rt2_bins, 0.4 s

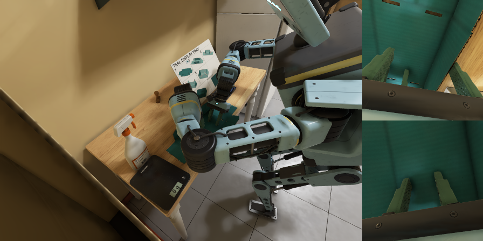R 418 58 18, 14 46 -88, 95 -30 0, 40. L 497 130 63, -9 -19 -98, 95 -32 -3, 93. Base. Camera 247 677 658, 37 -62 -69, -90 -41 -12

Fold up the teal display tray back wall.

0 128 128 128 128 128 128 161 99 137 118 126 122 129 41 128 128 128
